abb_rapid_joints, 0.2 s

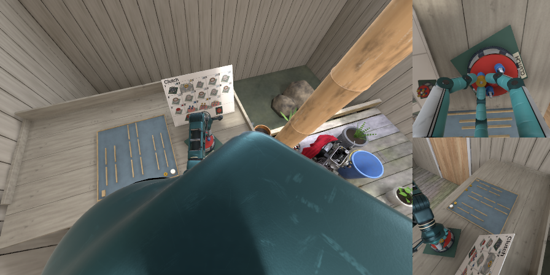R joints 53 18 78 -13 -58 -160, 347 -391 95, 0 -1 -100, -34 94 -1, 20, tips 0 -18 152, 16 9 152, -16 9 152. Torso joints 830. Base. Head -53 63. Camera 69 -50 885, 28 -36 -89, -79 -61 0
MoveAbsJ [53.1,18.0,78.3,-13.0,-57.7,-160.1], vmax, fine, tool0;
g_MoveTo 19.7;
Set_thumb [0.0,-18.4,152.2];
Set_index [15.7,9.1,152.5];
Set_middle [-15.6,9.0,152.5];
Set_torso [830.0];
Set_base [0.0,0.0,0.0];
Set_head [-52.6,62.8];

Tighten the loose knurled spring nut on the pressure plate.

MoveAbsJ [52.9,18.3,77.9,-13.6,-58.3,-159.2], vmax, fine, tool0;
g_MoveTo 15.3;
Set_thumb [0.0,-16.6,152.5];
Set_index [14.4,8.2,152.2];
Set_middle [-11.9,6.7,152.7];
Set_base [0.1,0.0,0.0];
Set_head [-52.5,62.8];
